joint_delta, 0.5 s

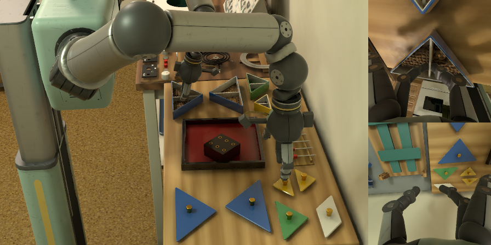R joints -34 134 29 102 -68 32 43, 513 -385 254, 0 0 -100, 0 100 0, 40, tips 0 -30 145, 23 100 131, 0 28 146, -23 100 131. L joints 107 50 -135 131 -71 -1 -106, 303 310 33, -24 16 -96, -3 -99 -16, 1, tips 0 11 145, 23 -100 132, 0 -8 147, -23 -100 132. Torso joints 769. Camera 306 -1386 1036, 0 84 -55, 100 -3 -4

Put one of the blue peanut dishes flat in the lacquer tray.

R500499500501500500500499t500500500i500504496m500500500r500504496 L510505503508493508502499t500489494i500509507m500522489r500509507
